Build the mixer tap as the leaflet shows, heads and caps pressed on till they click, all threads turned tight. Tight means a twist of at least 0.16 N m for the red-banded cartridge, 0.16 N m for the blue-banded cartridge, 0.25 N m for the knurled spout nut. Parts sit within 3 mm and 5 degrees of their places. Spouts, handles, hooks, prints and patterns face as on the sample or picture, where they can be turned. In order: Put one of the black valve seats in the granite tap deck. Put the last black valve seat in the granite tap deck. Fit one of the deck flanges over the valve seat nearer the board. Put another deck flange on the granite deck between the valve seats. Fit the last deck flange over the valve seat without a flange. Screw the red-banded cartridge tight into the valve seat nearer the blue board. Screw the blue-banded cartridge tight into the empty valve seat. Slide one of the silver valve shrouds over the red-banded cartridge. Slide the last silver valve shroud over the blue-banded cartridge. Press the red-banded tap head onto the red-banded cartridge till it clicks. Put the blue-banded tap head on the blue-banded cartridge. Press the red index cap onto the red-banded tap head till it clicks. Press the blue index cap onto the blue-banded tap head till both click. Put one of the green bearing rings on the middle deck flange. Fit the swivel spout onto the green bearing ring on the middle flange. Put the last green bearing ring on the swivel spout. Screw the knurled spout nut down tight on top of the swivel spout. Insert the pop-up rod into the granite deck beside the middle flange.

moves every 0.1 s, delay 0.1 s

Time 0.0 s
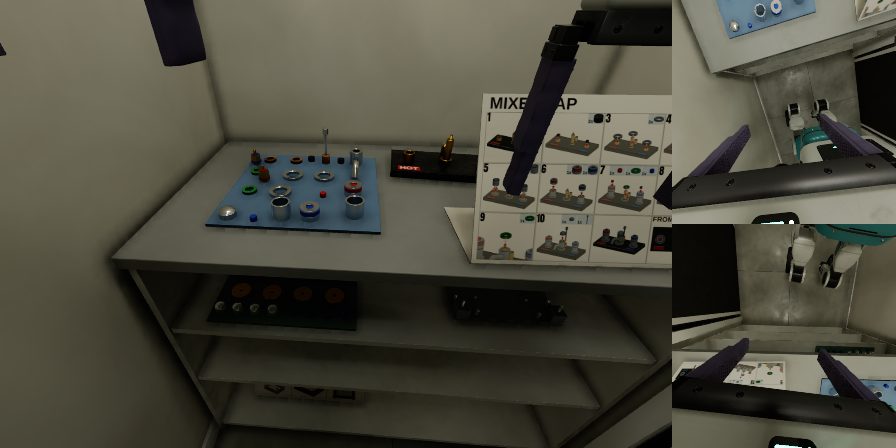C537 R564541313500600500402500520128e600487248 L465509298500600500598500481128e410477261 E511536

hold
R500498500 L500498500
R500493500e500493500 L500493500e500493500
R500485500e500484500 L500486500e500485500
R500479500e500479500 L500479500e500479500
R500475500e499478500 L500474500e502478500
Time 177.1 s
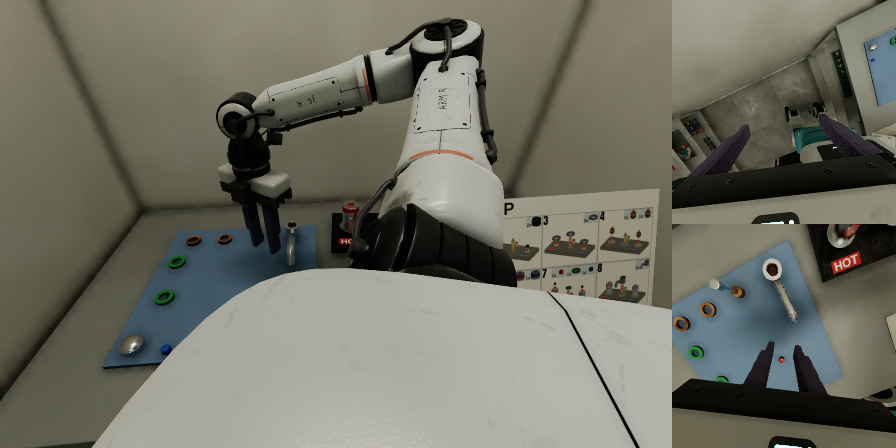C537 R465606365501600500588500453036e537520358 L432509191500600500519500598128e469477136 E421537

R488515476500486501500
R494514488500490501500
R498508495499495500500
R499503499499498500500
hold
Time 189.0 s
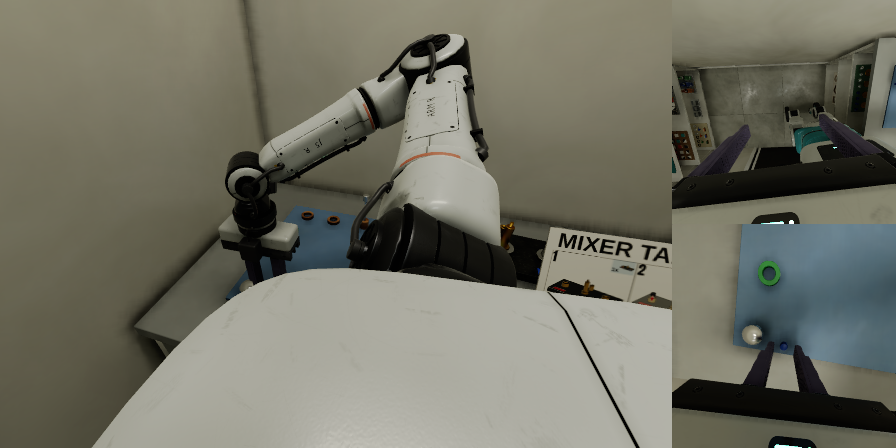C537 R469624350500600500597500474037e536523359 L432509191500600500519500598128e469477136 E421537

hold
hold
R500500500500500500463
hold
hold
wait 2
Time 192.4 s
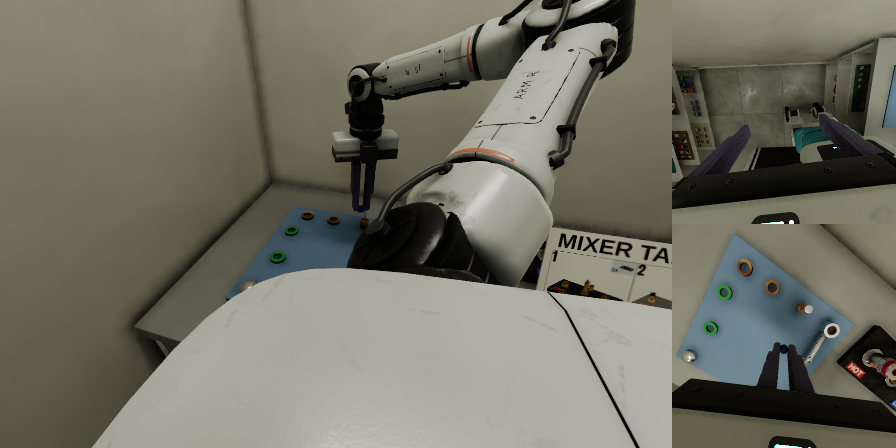C537 R520598395500600500599500517015e564509339 L432509191500600501519500598128e469477136 E421537

R549497523500489499500
R550497522500490499500
R549497520501490499500
R549498518501489499500
R547498516500489499500
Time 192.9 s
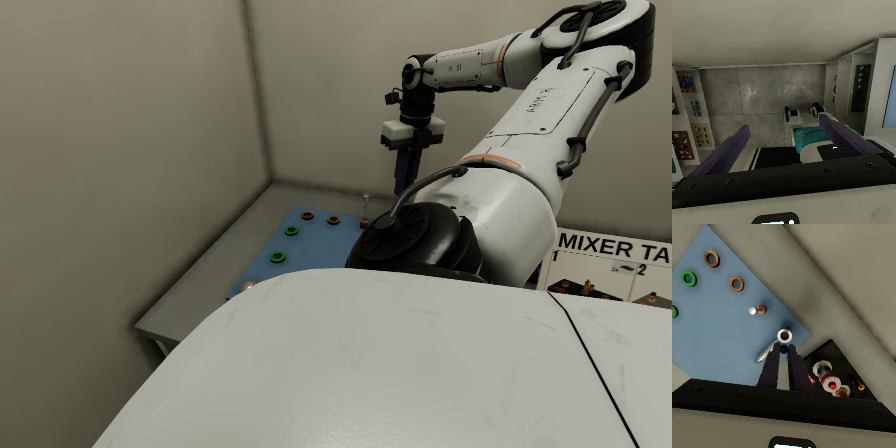C537 R547596407500600500593500536015e570514337 L432509191500600501519499598128e469477136 E421537

R542498515500490500500
R531499511500492500500
R519499507501494499500
R509499503501496499500
hold
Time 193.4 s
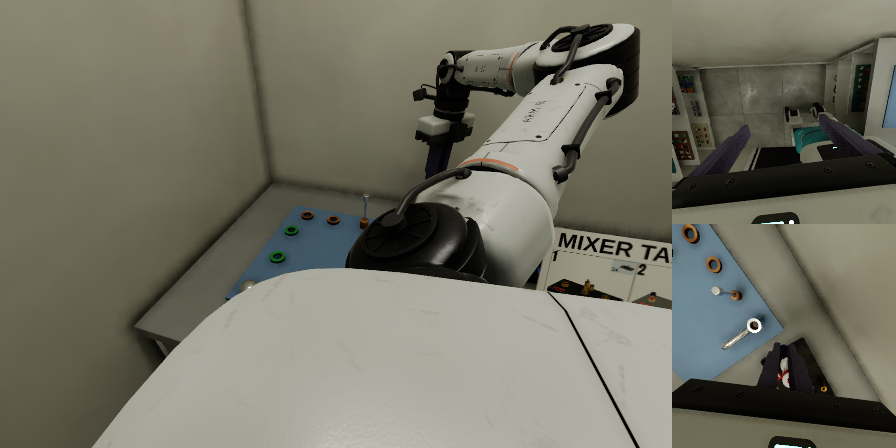C537 R564596413500600500587500549015e570519339 L432509191500600500519500598128e469477136 E421537

hold
hold
B501500496
B505500486
B510500472
R500499500 L499499501 B514499458
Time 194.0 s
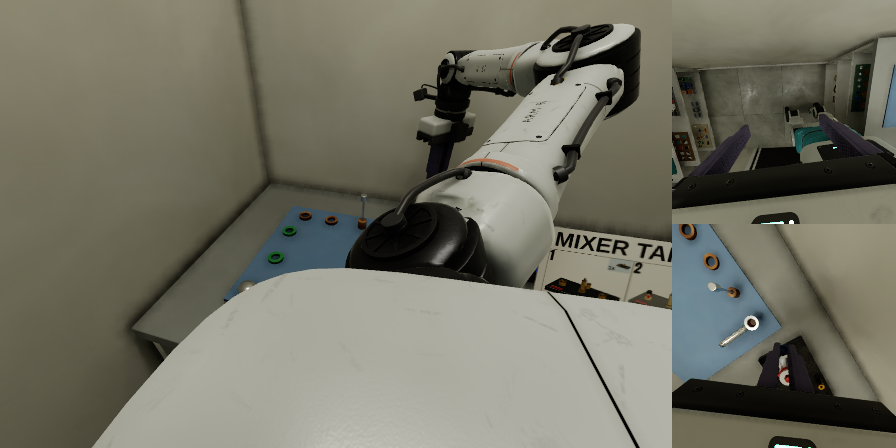C537 R564595413500600500587500550015e570519339 L432509191500600501519500598128e469477136 E421537

B518499446
R501500500 L500500501 B522499437
R501501500 L499500501 B524499431
B524498428
L500500501 B524498428
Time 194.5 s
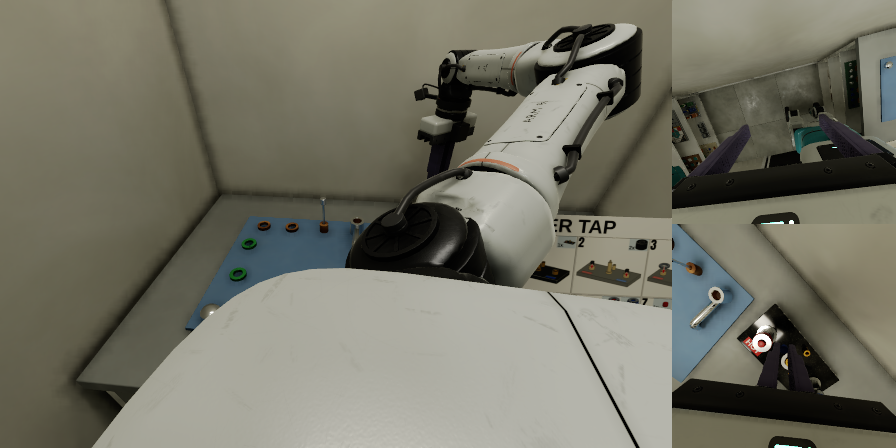C537 R565595413500600500587500550015e571519338 L432509191500600501519500598128e469477137 E421537

B523498432
B521499438
R500499500 B518499448
B514500460
R500500500 L501500499 B509500473
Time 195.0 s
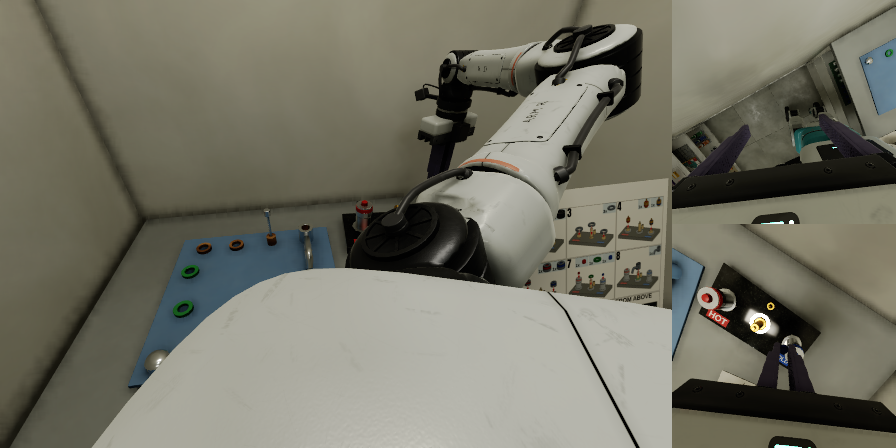C537 R565595413500600500587500550015e571519338 L432509192500600500519500598128e469477137 E421537

R499500500 B504500487
R498501500 L501501498
R499501500
L500500500
hold
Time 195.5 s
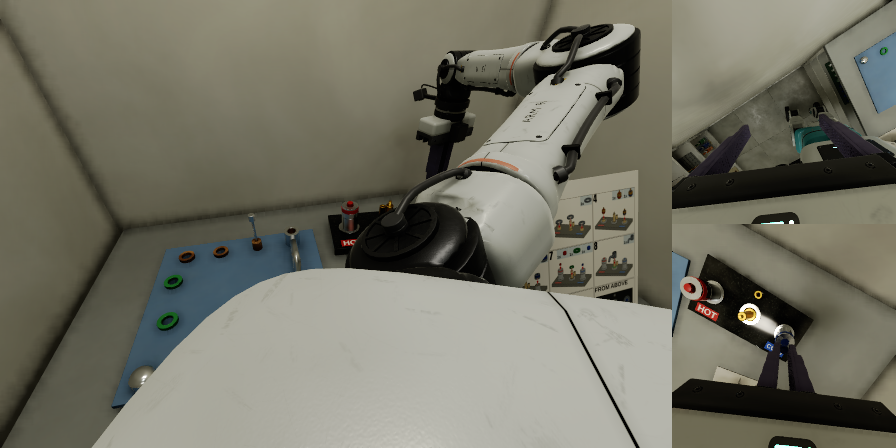C537 R564596413500600500587500550015e571519339 L432509191500600500519500598128e469477136 E421537

hold
hold
R500507501
R499515502
R499518502
R500516501
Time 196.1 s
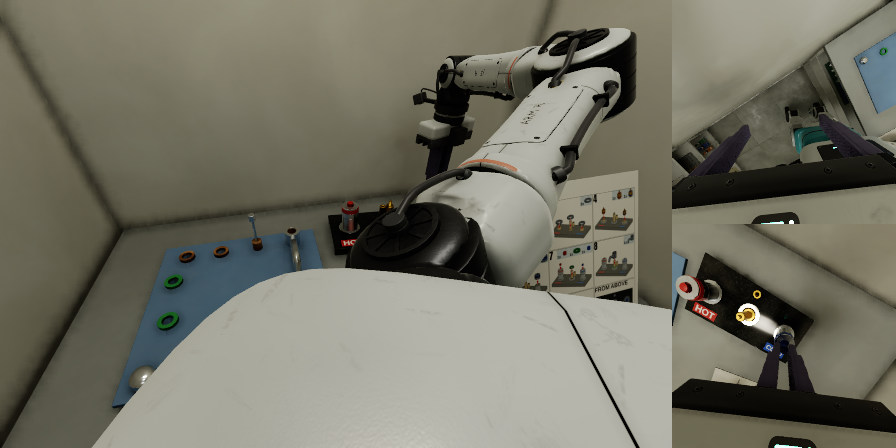C537 R564599413500600500587500550015e571520339 L432509191500600500519500598128e469477136 E421537

R500514500
R500512500
R500514500
R500518500
hold
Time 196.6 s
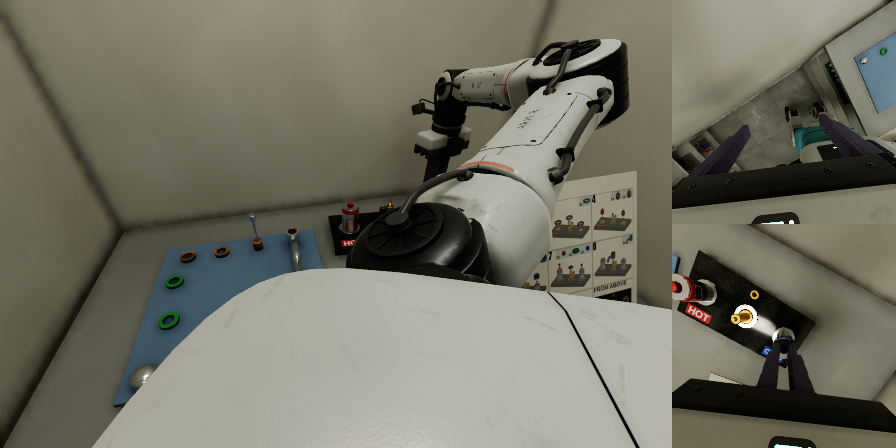C537 R564603415499600502587500550015e571523341 L432509191500600501519499598128e469477137 E421537

R500514500
hold
hold
R500510500
R500506500
R500502500
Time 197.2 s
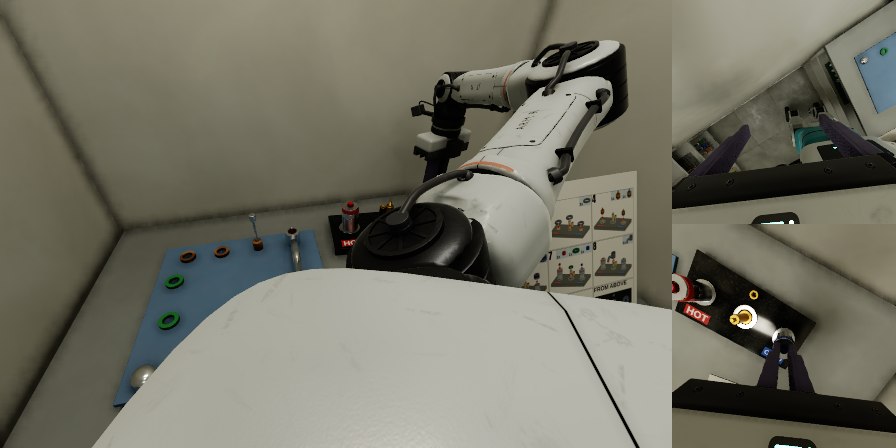C537 R564604414499600501587500550015e571523341 L432509191500600501519499598128e469477137 E421537

R501499500
R501498499
hold
hold
R500498500499500500519
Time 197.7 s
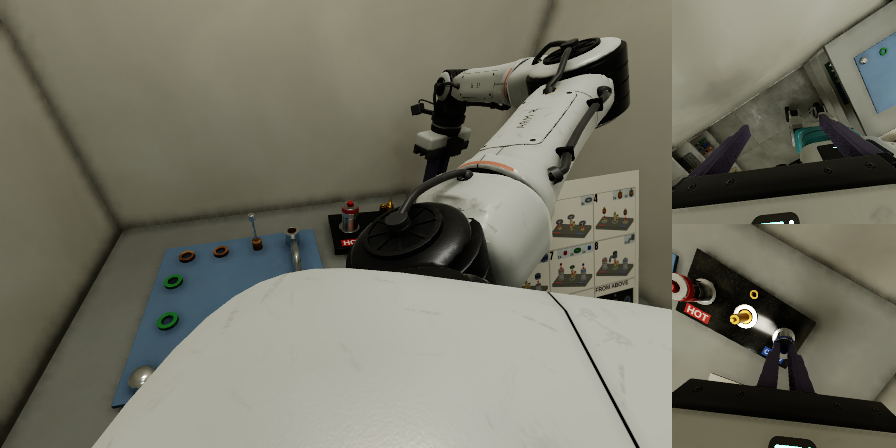C537 R564604414500600500587500550015e571522340 L432509191500600500519500598128e469477136 E421537

hold
hold
hold
R500500500
hold
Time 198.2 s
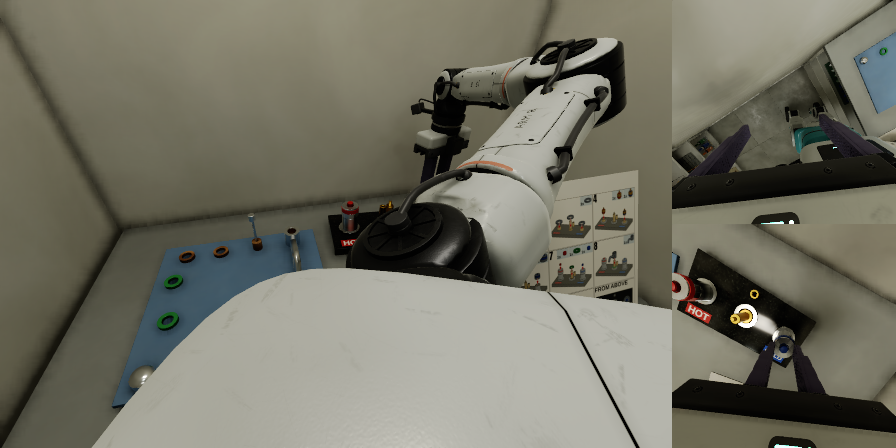C537 R564603414500600500587501550034e570522340 L432509191500600500519500598128e469477136 E421537

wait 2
R500492500
R498482499500500500524
R488472495500499499500
R475469491500498499500
R462482487500496500500e500487493
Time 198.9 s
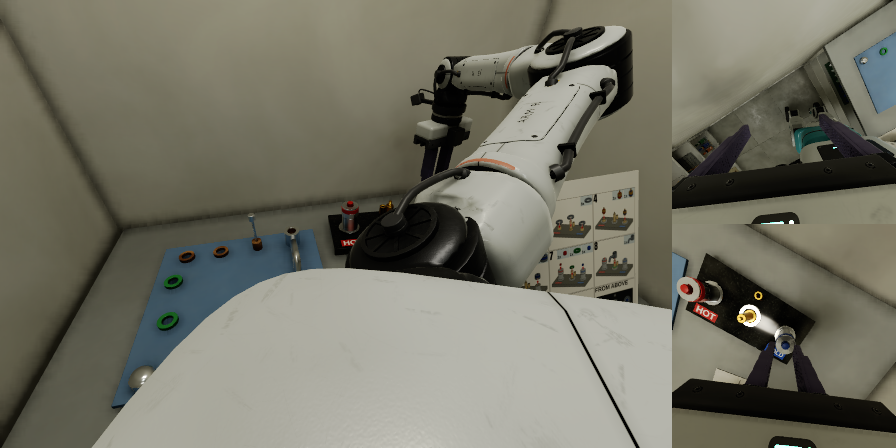C537 R562596413500600500586500550034e570518339 L432509191500600500519500598128e469477136 E421537

R453497484500495501500
R449506483500495501500
R448507483500495500500
R448507483500495500500
R448507483500495501500
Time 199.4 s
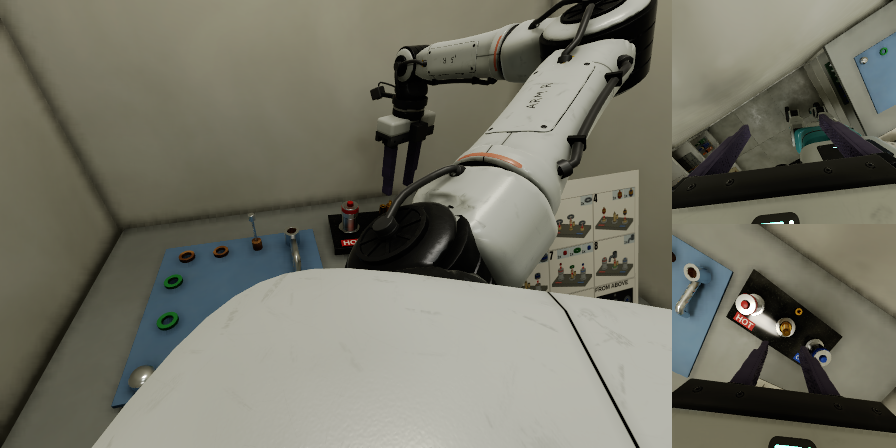C537 R537593405501600500582499558058e568512337 L432509191500600500519500598128e469477136 E421537

R448507482499495501500e489502511
R448507483499495501500e487505514
R449507483500495500500e484505515
R449507483500496500500
R448507482500496501500
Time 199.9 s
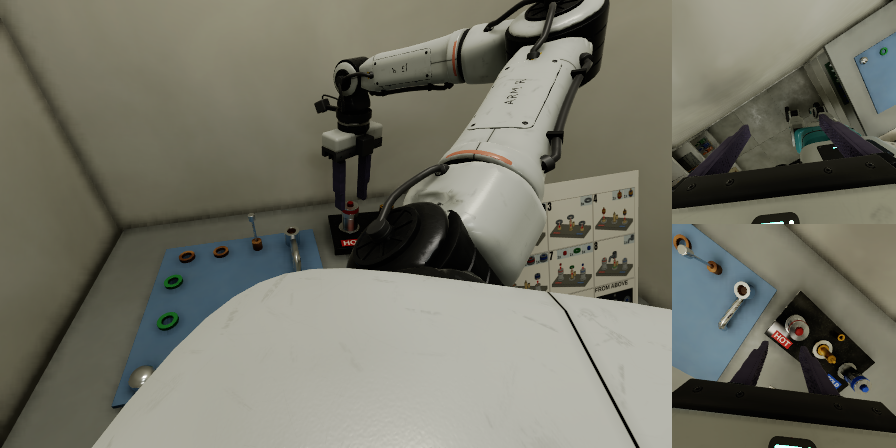C537 R509597395501600500576499565058e561512344 L432509191500600500519500598128e469477136 E421537

R448507483500495501500
R449507483500495501500
R449506483499495501500
R448506483500495500500
R448507483500495500500
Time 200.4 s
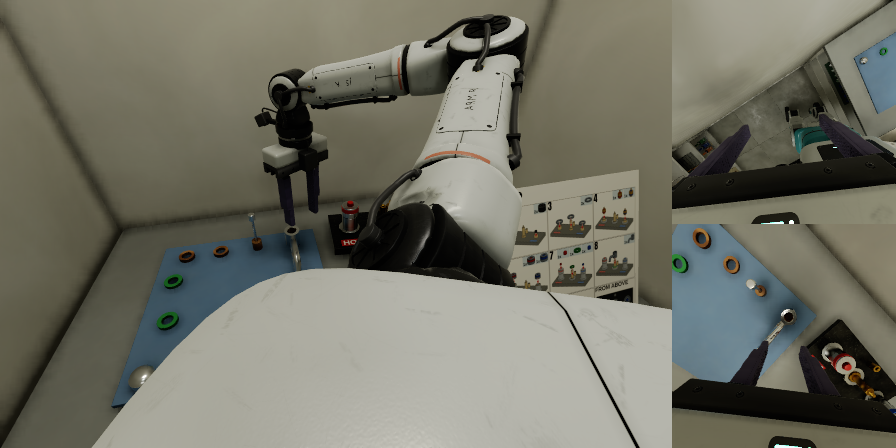C537 R481600386500600500570500571058e547519354 L432509191500600500519500598128e469477136 E421537

R449507483500495501500
R449507483500495501500
R448507483500495501500e455563511
R448508483500495500500e446559503
R447507482500495500500e443548495
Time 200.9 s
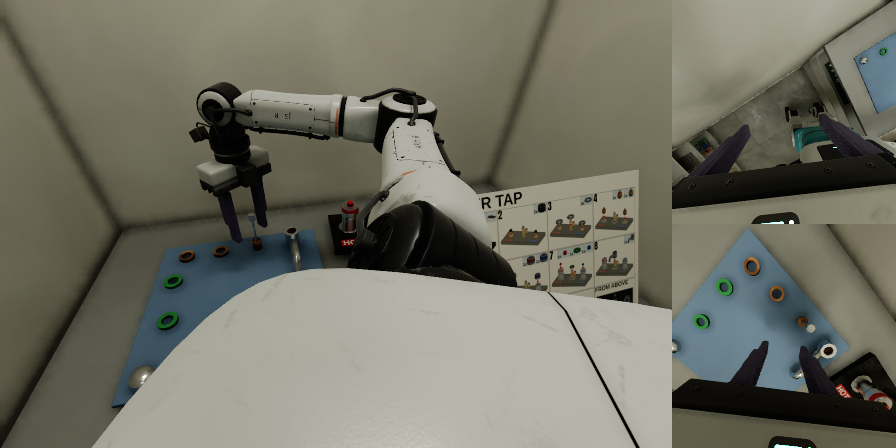C537 R453604377500600500563500578058e526545364 L432509191500600500519500598128e469477136 E421537

R447507481500495500500
R448507481500495500500e447521487
R449507482501495501500e451507487
R454508485501495501500
R461509487501495501500
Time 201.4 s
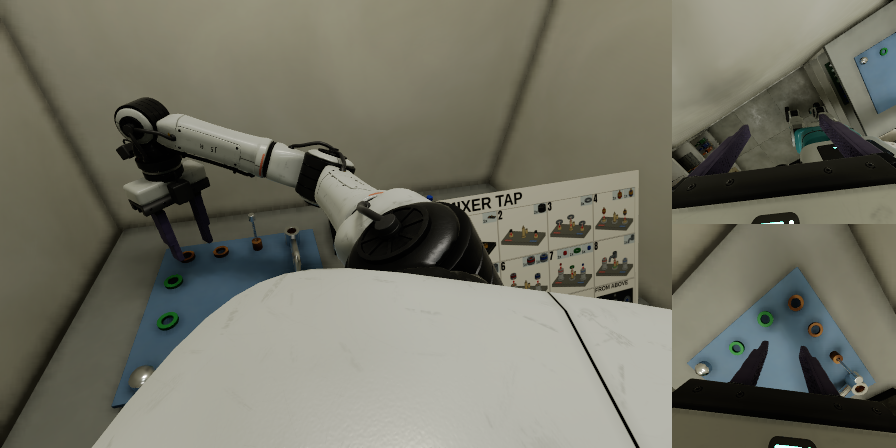C537 R424608367501600500556500583058e495561359 L432509191500600500519500598128e469477136 E421537

R474512491500496501500
R486512496500497501500
R495508499
hold
hold
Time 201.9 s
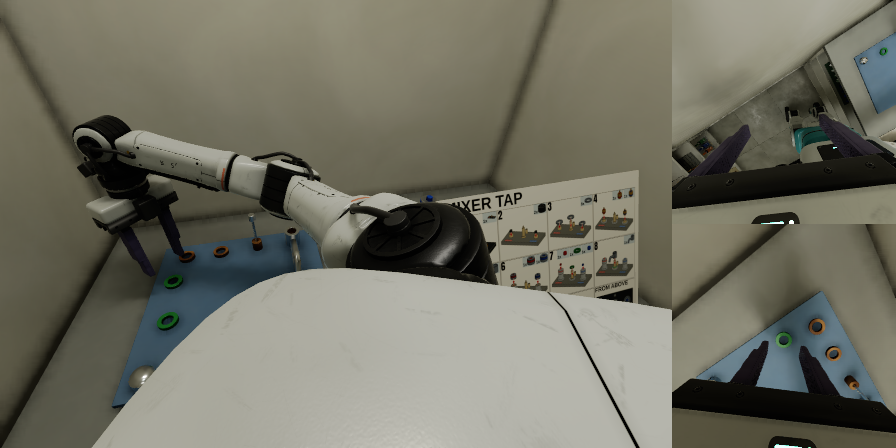C537 R412613363501600500550500586058e484563353 L432509191500600500519500598128e469477136 E421537

hold
R499508500
R499516500
R500526500
R500530500
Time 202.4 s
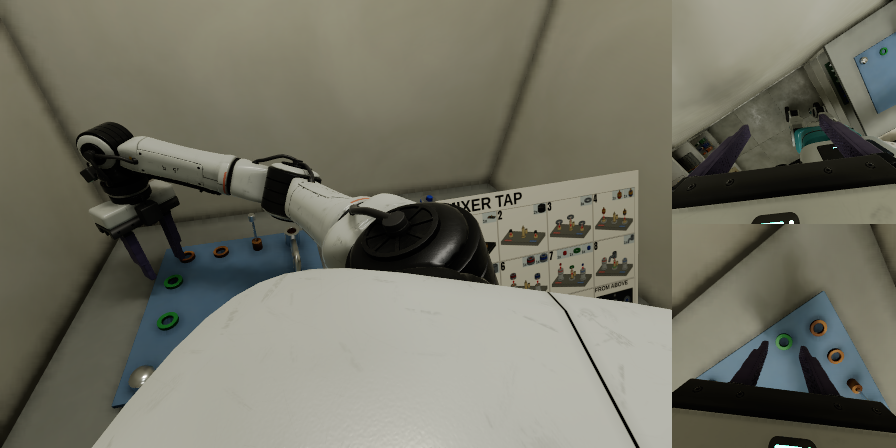C537 R412617363500600500550500586058e484564353 L432509191500600500519500598128e469477136 E421537

R500526500
R500517500
R500508500
hold
hold
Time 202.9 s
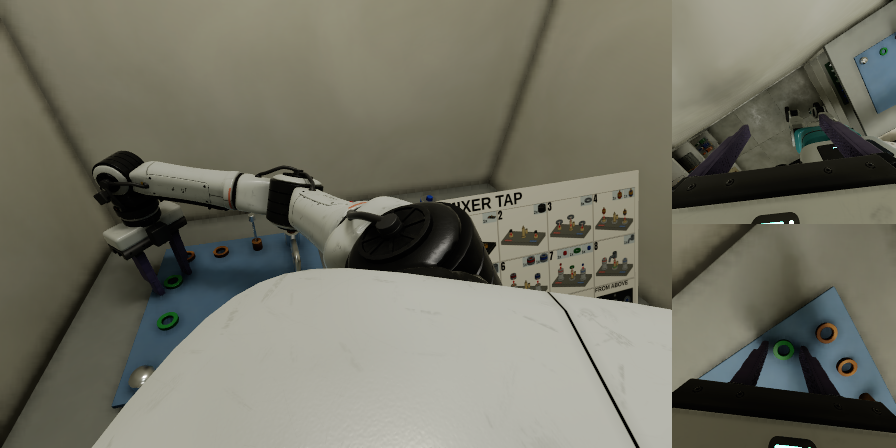C537 R412628363500600500550500586058e485568352 L432509191500600500519500598128e469477136 E421537

R500500500500500500475
hold
hold
hold
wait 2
R500491500500500500495
